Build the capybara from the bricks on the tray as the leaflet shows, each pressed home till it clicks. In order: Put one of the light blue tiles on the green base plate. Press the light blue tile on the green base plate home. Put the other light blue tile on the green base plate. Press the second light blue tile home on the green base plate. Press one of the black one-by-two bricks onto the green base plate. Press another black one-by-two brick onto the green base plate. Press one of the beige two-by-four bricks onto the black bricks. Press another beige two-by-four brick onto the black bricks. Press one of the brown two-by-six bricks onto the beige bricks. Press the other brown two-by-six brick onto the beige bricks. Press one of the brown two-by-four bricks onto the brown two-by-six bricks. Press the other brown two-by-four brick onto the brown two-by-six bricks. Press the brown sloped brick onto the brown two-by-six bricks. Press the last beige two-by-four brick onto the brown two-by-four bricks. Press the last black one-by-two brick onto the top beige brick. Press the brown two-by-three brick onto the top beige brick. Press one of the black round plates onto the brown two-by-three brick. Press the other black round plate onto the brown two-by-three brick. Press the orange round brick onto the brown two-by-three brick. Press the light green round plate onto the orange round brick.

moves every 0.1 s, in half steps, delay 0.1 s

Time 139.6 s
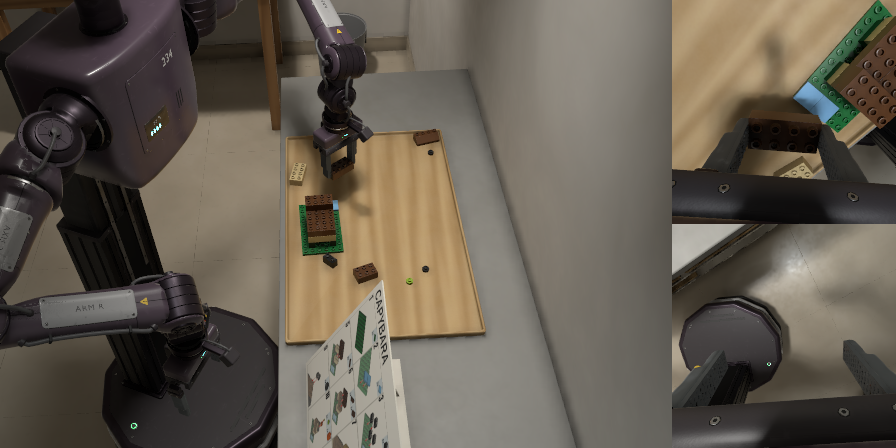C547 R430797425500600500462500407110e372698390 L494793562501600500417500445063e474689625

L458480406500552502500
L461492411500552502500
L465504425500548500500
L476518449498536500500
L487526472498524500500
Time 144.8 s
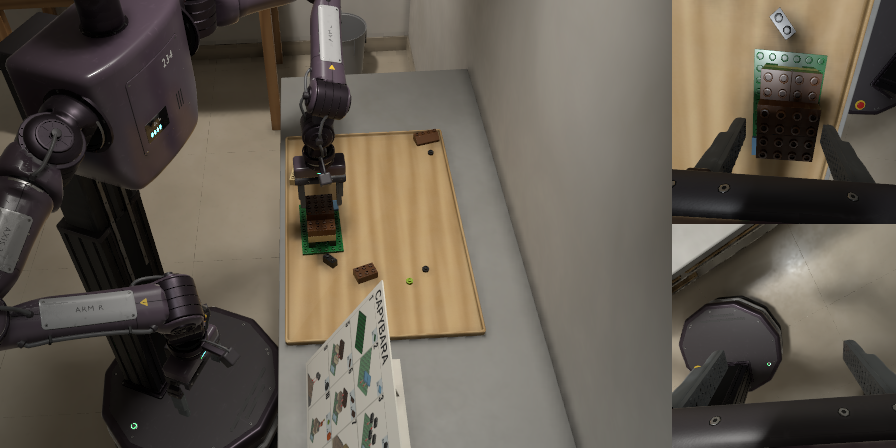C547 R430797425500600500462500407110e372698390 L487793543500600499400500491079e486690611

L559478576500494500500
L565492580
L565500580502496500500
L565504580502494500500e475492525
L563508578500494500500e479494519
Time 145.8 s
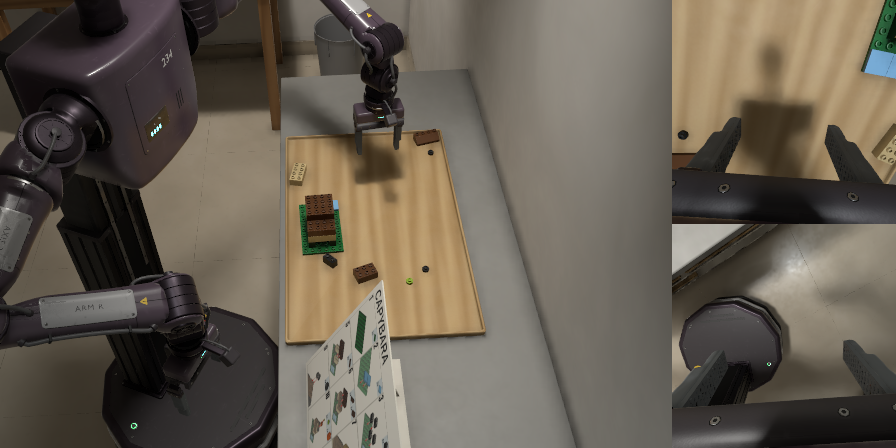C547 R430797425500600500462500407110e372698390 L523793586499600499402499481080e473688626

L561522574502494498500
L561522574500494500500
L561524576500494500500
L561528574500494498500
L559530572502494498500
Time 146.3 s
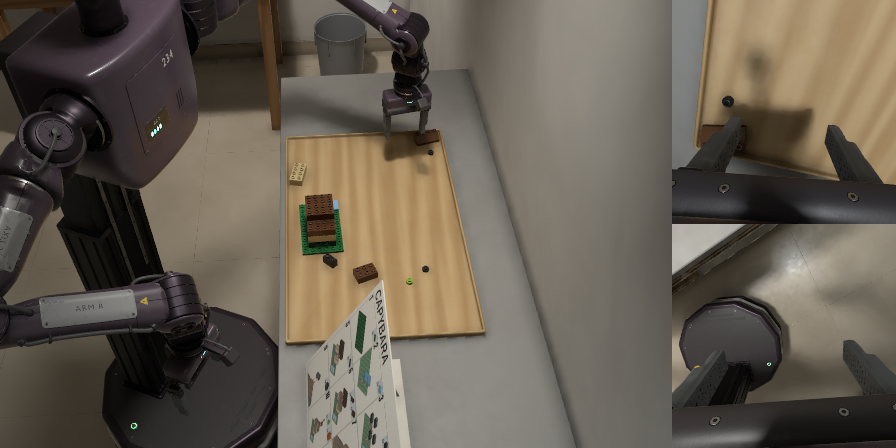C547 R430797425500600500462500407110e372698390 L540801607499600499403499476080e480691619

L553530566502494498500
L546528558
L532526543500496498500
L519520525
L508510512
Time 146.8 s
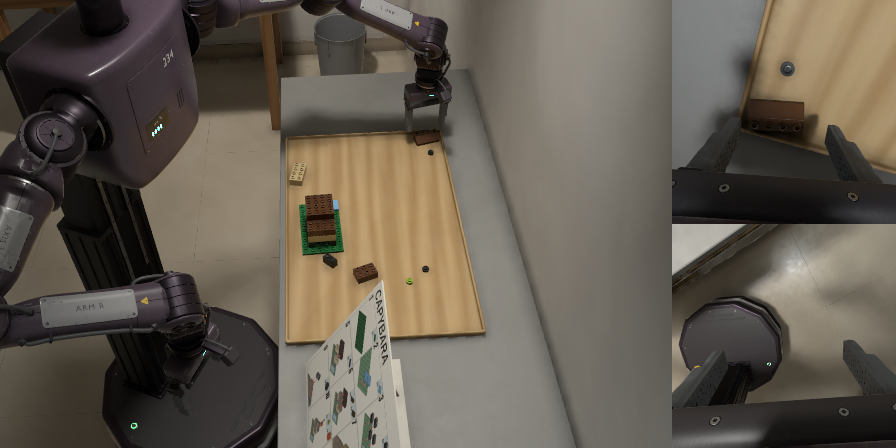C547 R430797425500600500462500407110e372698390 L553809622500600499404499472080e489703603

hold
hold
L496496500
hold
hold
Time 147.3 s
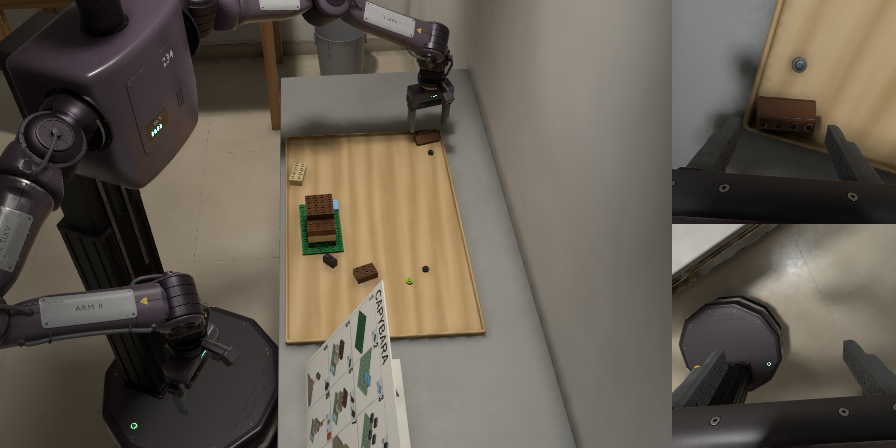C547 R430797425500600500462500407110e372698390 L554810623500600499404500472080e489704602

L494496498
hold
hold
hold
L496510496
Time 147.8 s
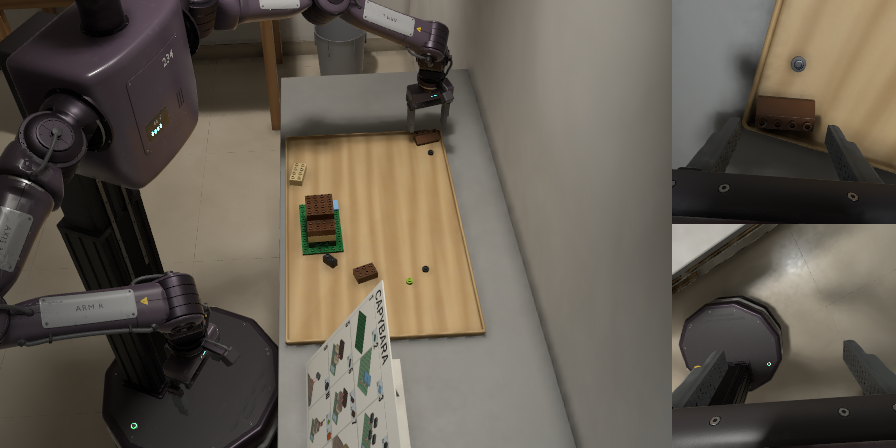C547 R430797425500600500462500407110e372698390 L554810623500600499404500472080e489703603

L494524496
L494528498
L496524498
L496516500
L496508498
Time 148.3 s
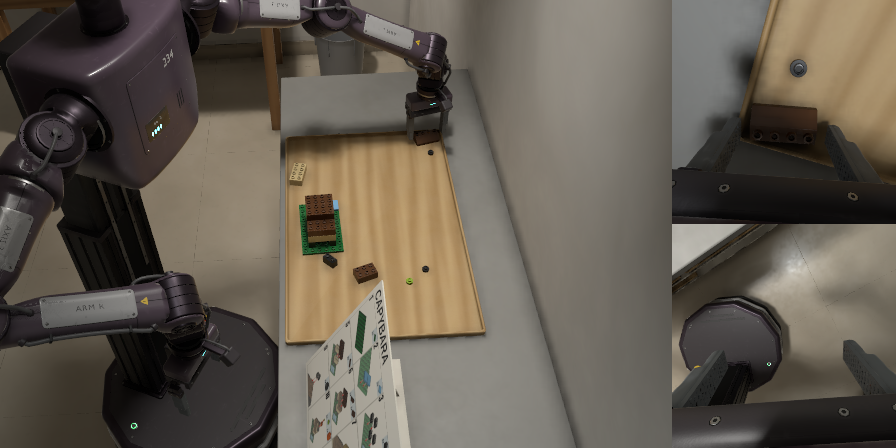C547 R430797425500600500462500407110e372698390 L554817623500600500404500472080e489710598

L496502498
hold
hold
L496498500502500500460
L496498500502500500460
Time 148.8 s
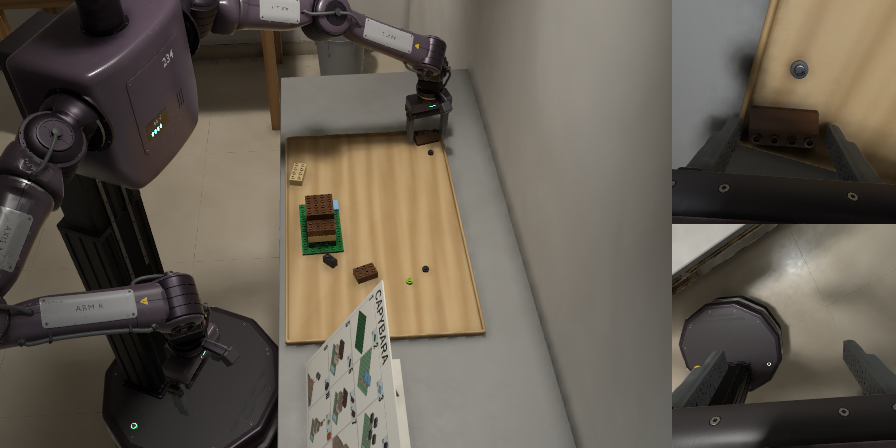C547 R430797425500600500462500407110e372698390 L554818623500600500404500472080e489711597

L496498498500500500460
hold
L496496500500500500460
L496496500500500500460
L496496498500500500490
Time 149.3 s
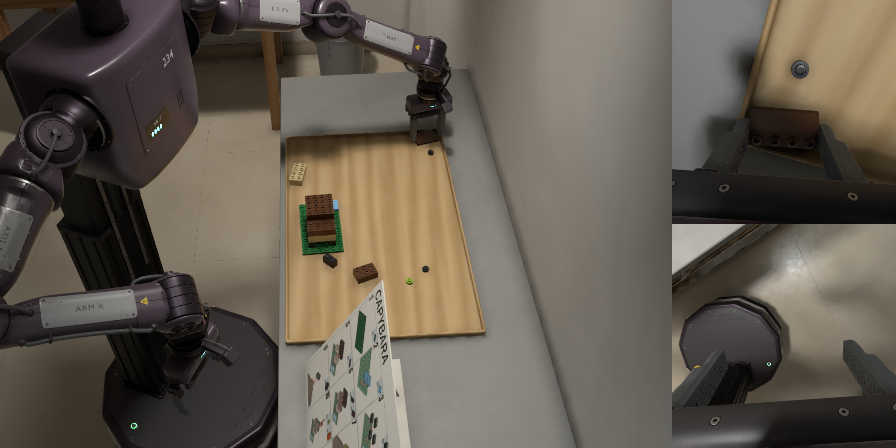C547 R430797425500600500462500407110e372698390 L554818623500600500404500472063e489711596

L496496498500500500490
L496496498500500500490
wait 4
L486482491
L475464477
L462454457
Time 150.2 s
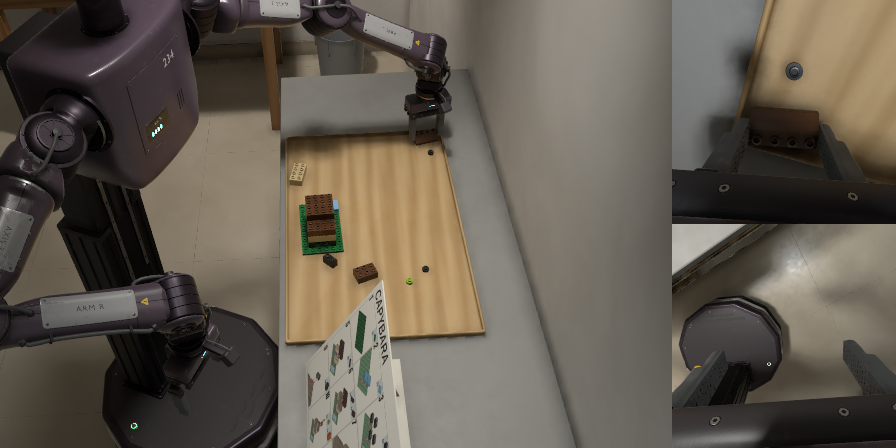C547 R430797425500600500462500407110e372698390 L552814620500600500404500472063e488704604

L450454438
L443456424500504500500
L437462416500506500500
L435468410498506502500
L433470410498506502500
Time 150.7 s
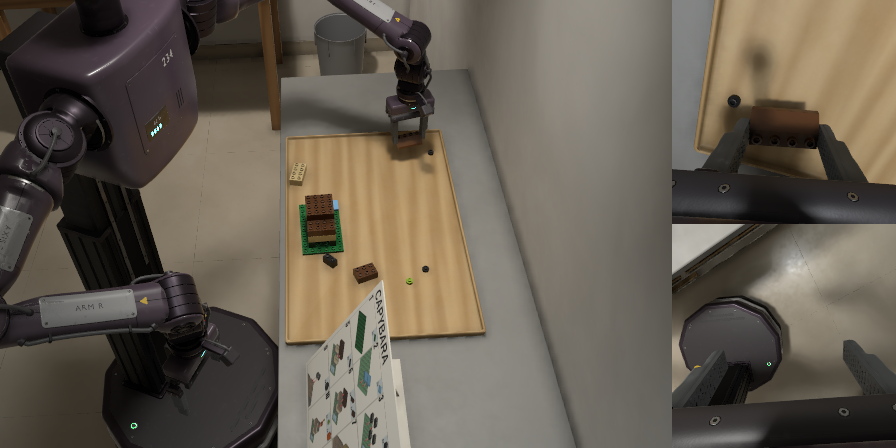C547 R430797425500600500462500407110e372698390 L536803600501600500403501475063e477693621

L433472412500506502500
L431476413500506502500
L431478413498506500500
L431480413498506500500
L431480413500506500500
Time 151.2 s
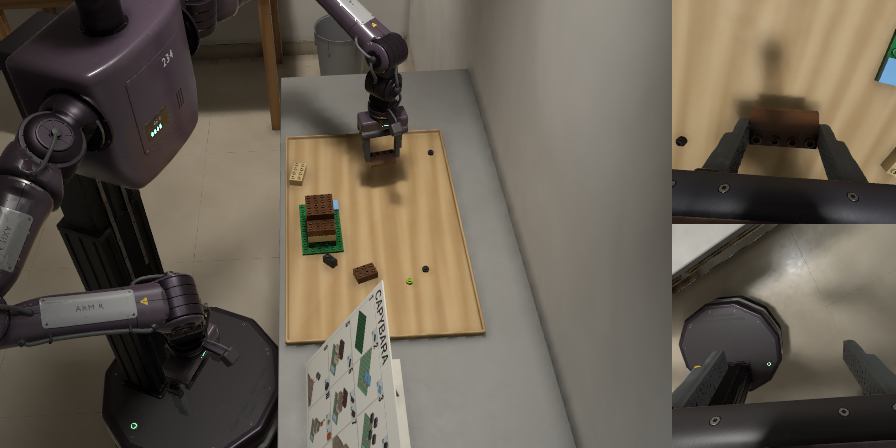C547 R430797425500600500462500407110e372698390 L518797576501600500402501481063e474691624

L431482413500506502500
L433484412500506502500e531502471
L433486412500506500500e539498461
L433486412500506500500e542500454
L433488412498506500500e544506442
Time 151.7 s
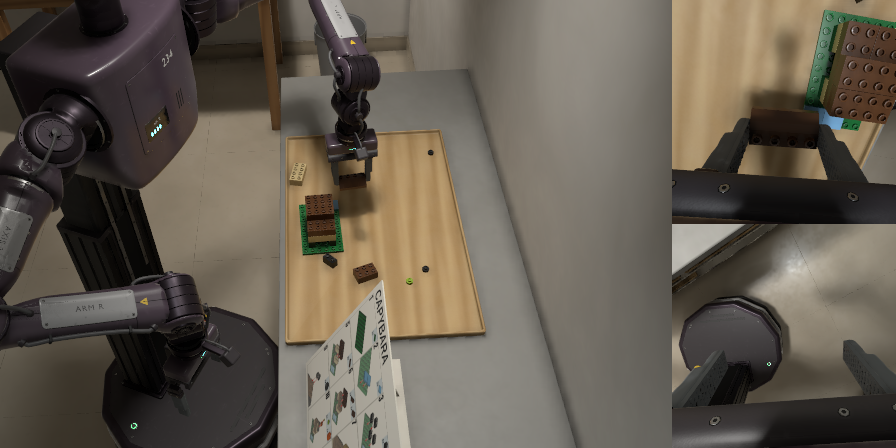C547 R430797425500600500462500407110e372698390 L499792551500600500401500486063e483692615

L435494418500506500500e544514438
L439498424500506500500e541516432
L452504440498506502500
L467510461
L483508481
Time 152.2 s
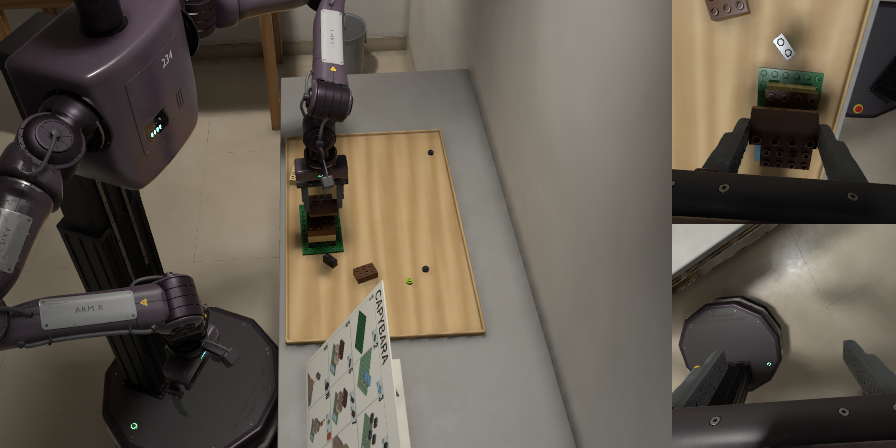C547 R430797424500600500462500407110e372698390 L485793532500600500400500491063e492696600

L494502494
hold
hold
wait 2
L500500502
L502502504
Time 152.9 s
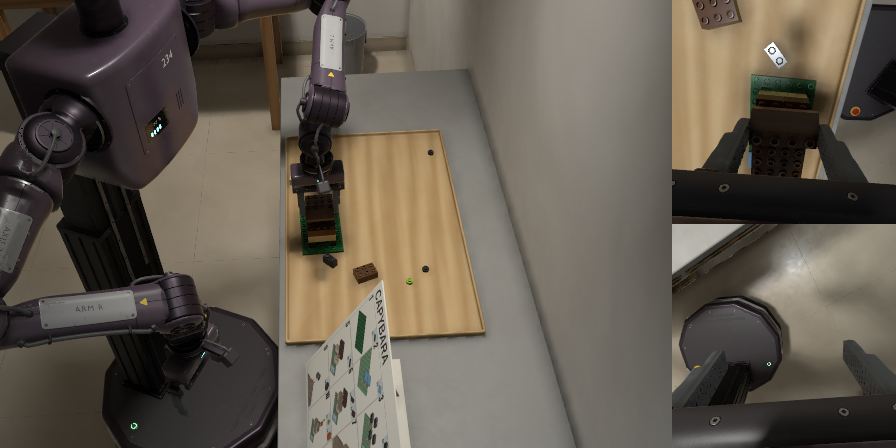C547 R430797425500600500462500407110e372698390 L484793531500600500400500491063e492696599

hold
hold
L498510502
L498520502500502498500
L498526502
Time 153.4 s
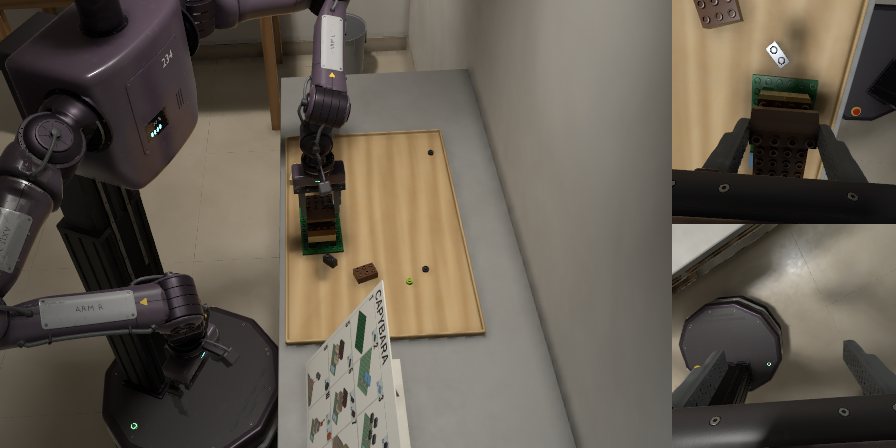C547 R430797425500600500462500407110e372698390 L485795532500600500400500491063e492697599

L500526504500500500500
L498520504
L498510506
L496504504
hold
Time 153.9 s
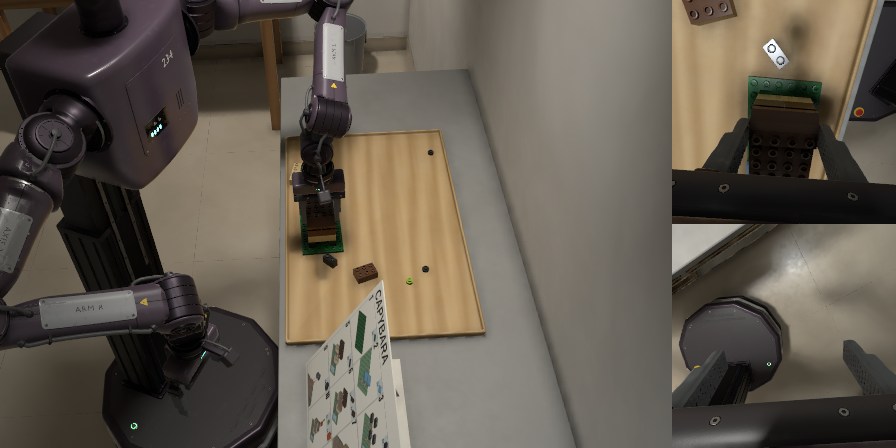C547 R430797425500600500462500407110e372698390 L485801532500600500400500492063e492700599

L498500502
L500500502
L502500504
L504500504
L502500502
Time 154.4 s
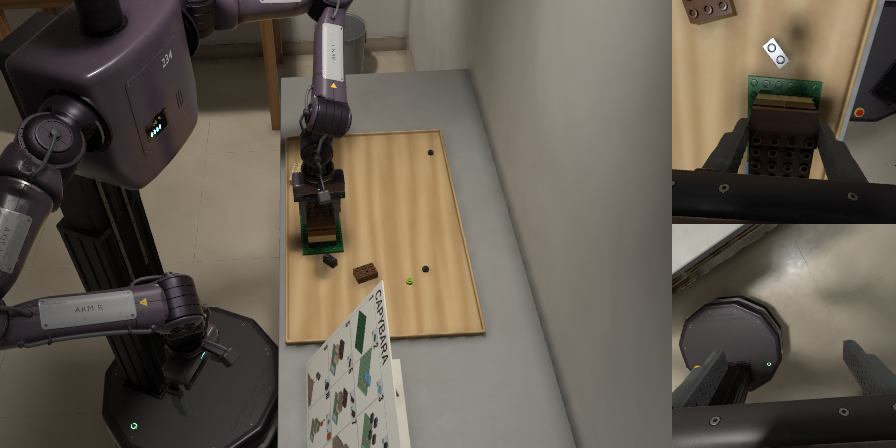C547 R430797425500600500462500407110e372698390 L485801532500600500400500492063e492700599

L496500502
L496504500
L496510500
L496514500
L496516500
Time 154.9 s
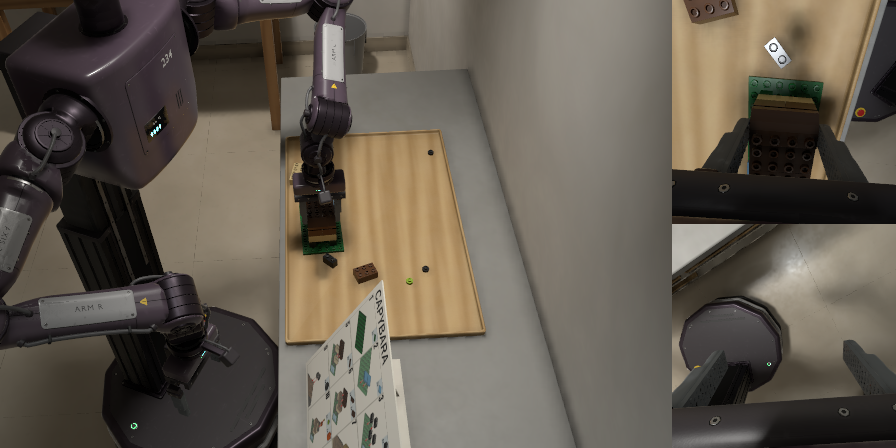C547 R430797425500600500462500407110e372698390 L485801532501600500400501492063e492700599

L496516500
hold
L496504500
L496498502
hold
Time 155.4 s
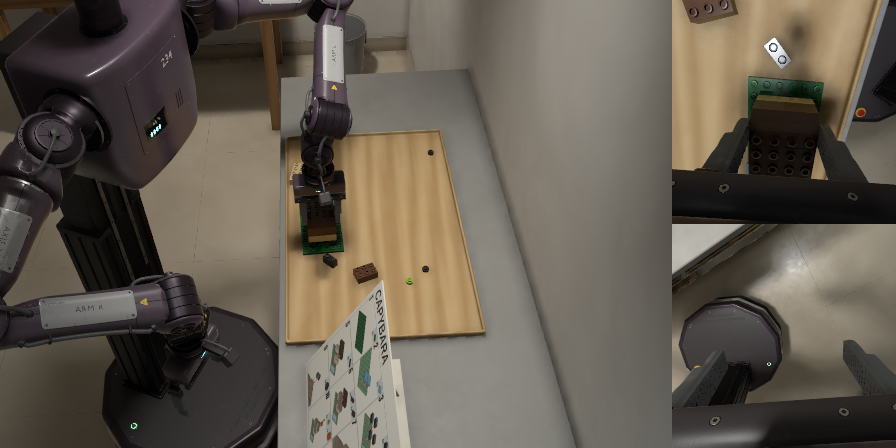C547 R430797425500600500462500407110e372698390 L485802532500600500400500492063e492700599

hold
hold
hold
L498498500
L498496500
hold
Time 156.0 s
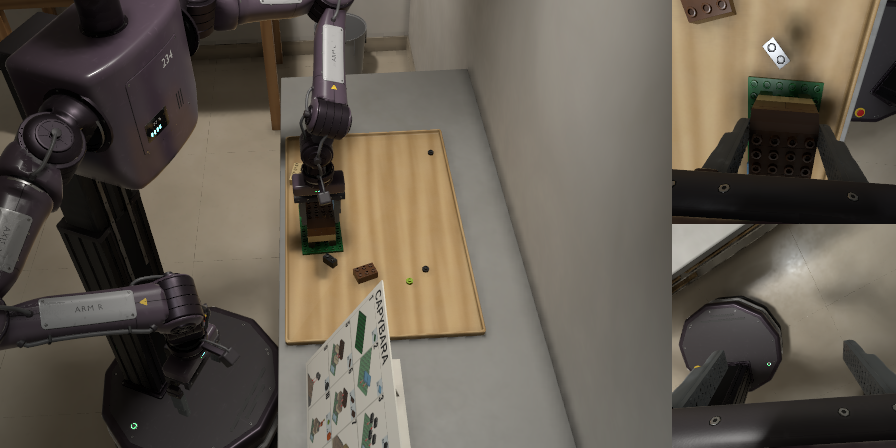C547 R430797425500600500462500407110e372698390 L484802532500600500400500492063e492700599

L498498502
hold
hold
L498498502500500500510
L498498502500500500508
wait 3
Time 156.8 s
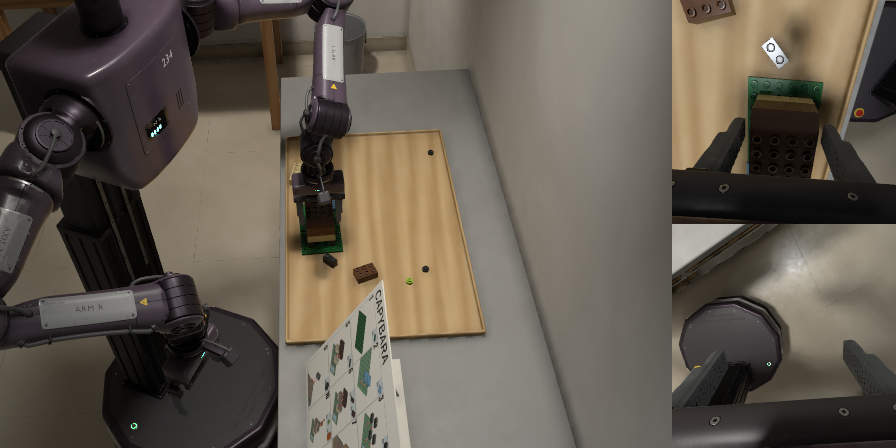C547 R430797425500600500462500407110e372698390 L484801532500600500400500492071e492700599

hold
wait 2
L500486502
L500470502
L498452500
L498436500
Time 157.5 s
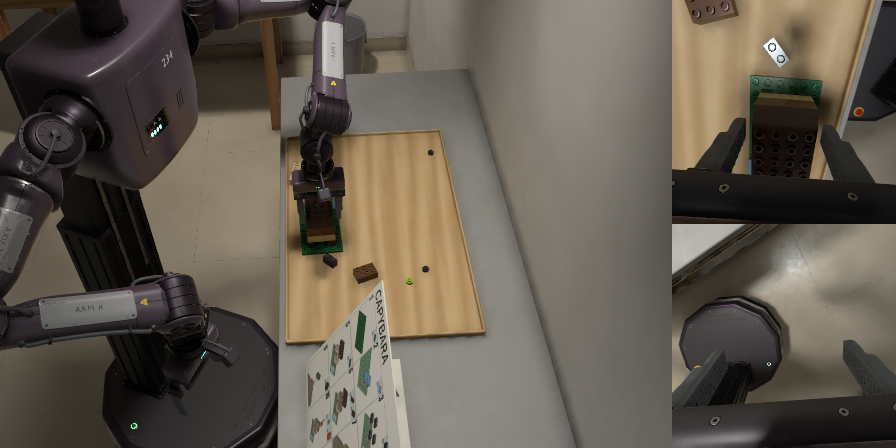C547 R430797425500600500462500407110e372698390 L484797532500600500400500492071e492697600

L498430502e504458504
L498432502e506446498
L498448502e506448496
L498466502e504462494
L498482502
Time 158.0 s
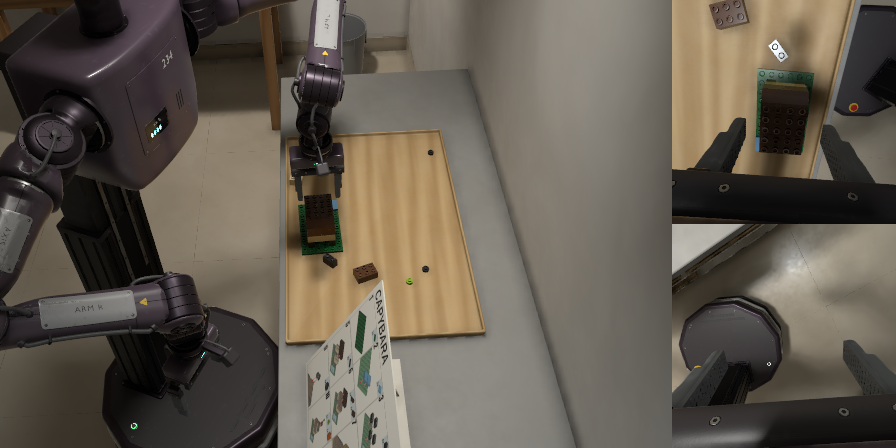C547 R430797425500600500462500407110e372698390 L484780532500600500400500492071e492685601

hold
hold
hold
hold
R498504500 L498504500
R498516500e502522500 L498516502e502516496
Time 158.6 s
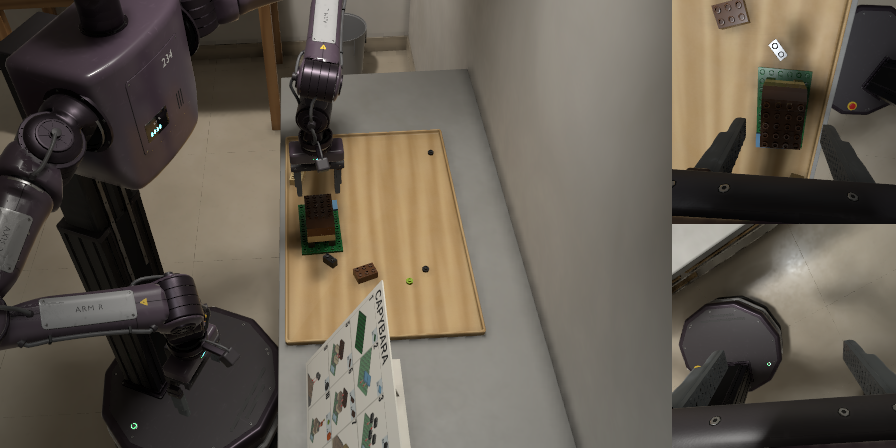C547 R430797425500600500462500407110e372698390 L484779532500600500400500492071e492685601

R498532502e502540500 L500532502e502534496
R498544502e502548500 L500544502e502546498
R500546502e504546500 L500548502e502546496
R500544502e504544500 L498546502e502544496
R498534500e502540500 L498536502e502540498
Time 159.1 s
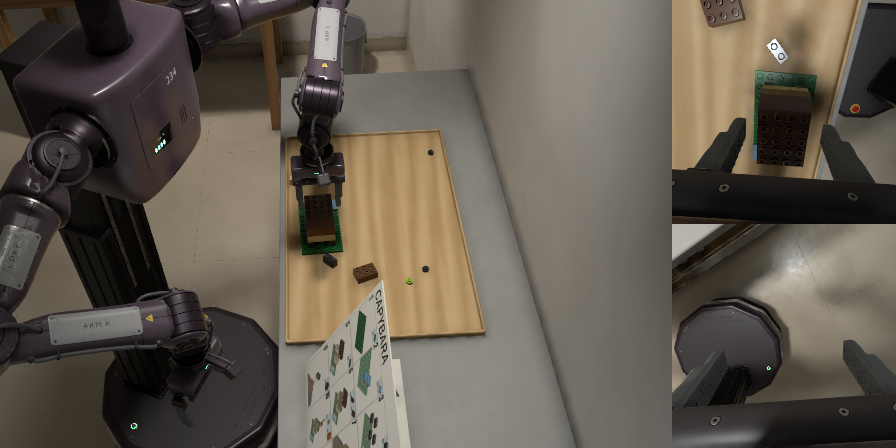C547 R430809425500600500462500407110e372710390 L484791532500600500400500492071e493696600

R498520500e500528500 L498520502e500528498
L498504502
hold
hold
R498500502
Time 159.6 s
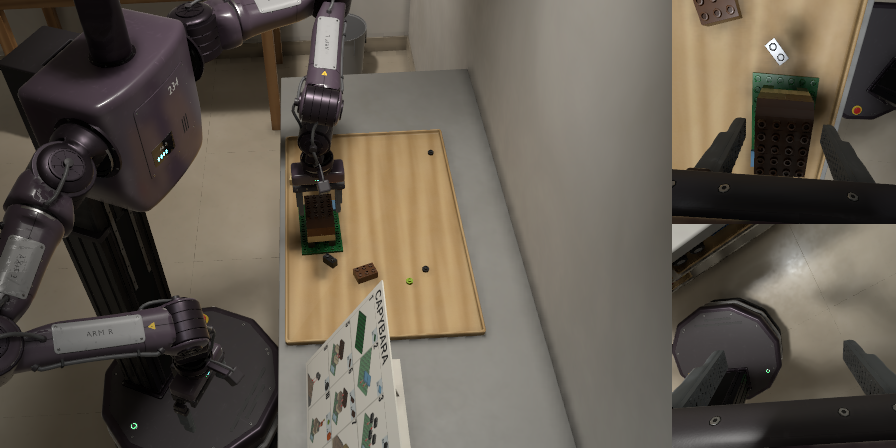C547 R430812425500600500462500407110e371713390 L484794532500600500400500492071e492699601

R498500502
L494500512500494500509
L489500530500486500500
L484500555500472500500
L477502581500454500500
L474506597500444500500
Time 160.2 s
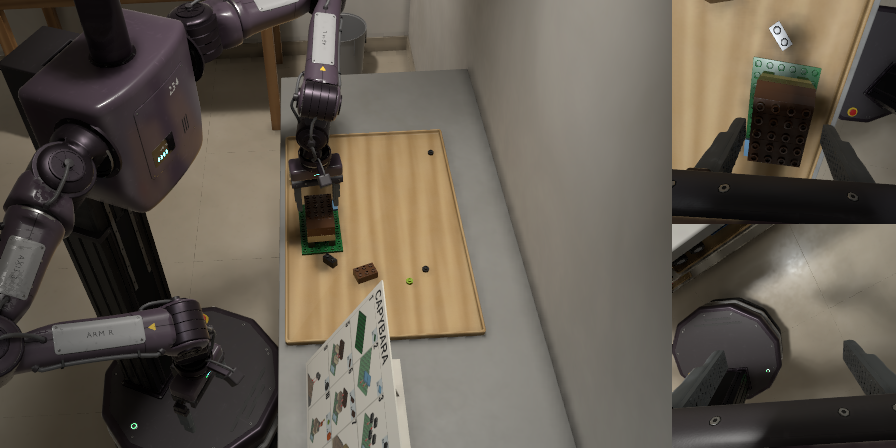C547 R430812424500600500462500407110e371713390 L482794541500600500403500475077e485700613

L472508601500442500500
L472510601500442500500
L472512599502442500500
L472516599502444500500
L472522599500444500500e360506553
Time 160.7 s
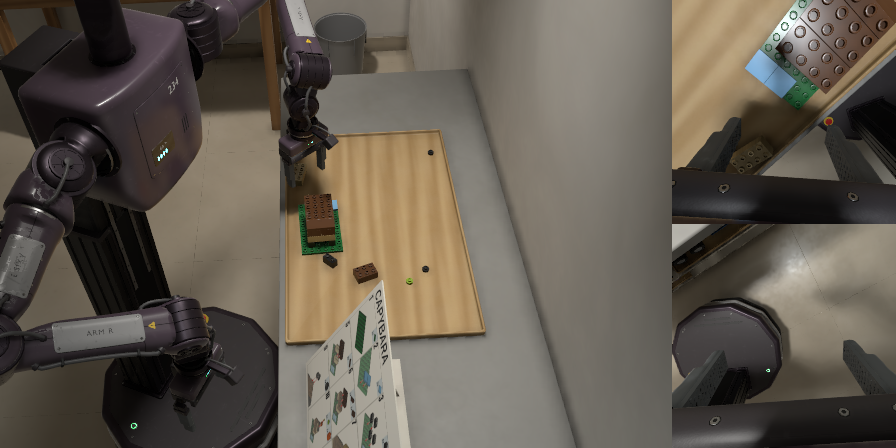C547 R430812425500600500462500407110e372713391 L475797569500600500432500427080e454702637

L473530591500442498500e373504537
Re504500500 L479538575502442498500e411502517
L484542553502450500500
L495542522500464500500
L496532508500480500500
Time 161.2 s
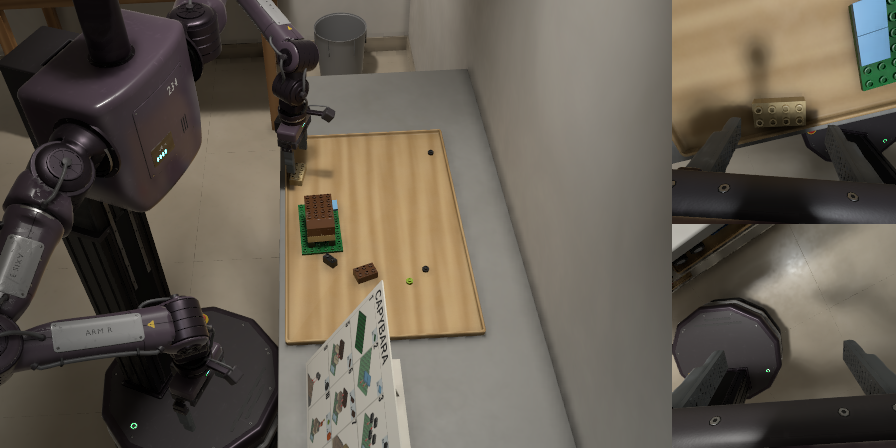C547 R430811425500600500462500407110e372713390 L469807589500600500477500403080e433702643

hold
hold
L496498498500500500500
hold
hold
